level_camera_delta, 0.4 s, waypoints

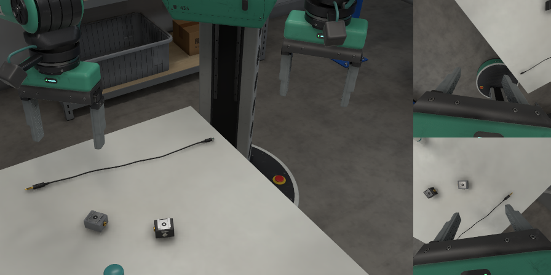R -213 447 571, -2 99 -10, -98 0 18, 91. L 174 389 615, 1 100 1, -95 1 32, 84. Camera 583, 1 62 79, 100 -1 0

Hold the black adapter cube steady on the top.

R568525480472488503477 L432545546501525500469
